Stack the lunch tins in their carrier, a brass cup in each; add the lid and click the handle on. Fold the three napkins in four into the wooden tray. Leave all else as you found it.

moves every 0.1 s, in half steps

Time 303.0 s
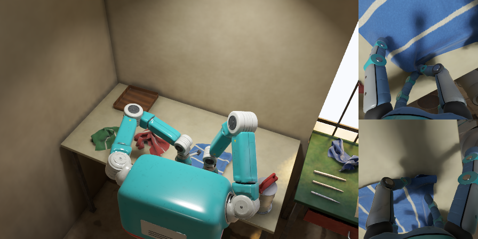C545 R539856498501600500400501506041t500473623i595500609m500527623r409500613e565735485 L507856515500600500594500465000t500507621i576500622m500496619r425500622e445789549

R500498498
R500500498r497500497e486498497
R500500498r497500497e482498496
R500500498e484498496
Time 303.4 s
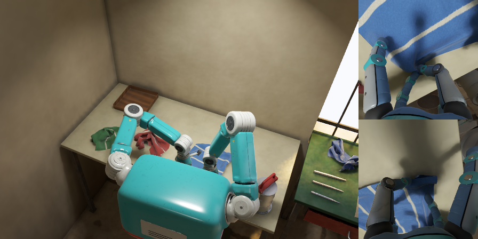C545 R539856498501600500400501506040t500473623i596500608m500527623r409500613e563735484 L507856515500600500594500465000t500507621i576500622m500496619r425500622e445789549

Rr494500495e488498499
R500500498
R500500498e488500499
R502502499r498500498e486500497
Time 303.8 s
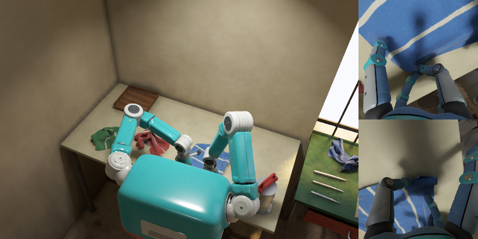C545 R539857497501600500400501506040t500473623i596500608m500527623r403500608e560735484 L507856515500600500594500465000t500507621i576500622m500496619r425500622e445789549

Re488500497
hold
hold
Rr498500498
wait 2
R502486499500494500500e504490493
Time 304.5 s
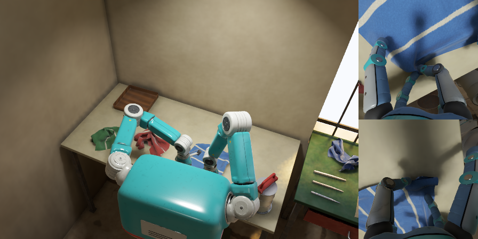C545 R540857497501600500400501506040t500473623i596500608m500527623r405500610e559735484 L507856515500600500594500465000t500507621i576500622m500496619r425500622e445789549

R506472499500488500500e521482489
R512458503500484500500e545476484
R513450505500478502500
R516446510500474502500
